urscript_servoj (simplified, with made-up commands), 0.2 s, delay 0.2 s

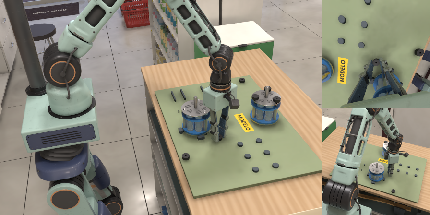R joints -3 40 -18 108 20 35 36, 490 -93 39, 0 0 -100, -89 -45 0, 23. Torso joints 438. Base. Camera 148 -1032 832, 13 82 -56, 98 -20 -7
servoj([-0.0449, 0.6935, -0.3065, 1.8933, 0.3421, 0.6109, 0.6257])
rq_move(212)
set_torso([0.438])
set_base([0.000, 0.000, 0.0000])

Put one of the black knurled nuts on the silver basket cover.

servoj([-0.0464, 0.6891, -0.3084, 1.8938, 0.3404, 0.6146, 0.6270])
rq_move(230)
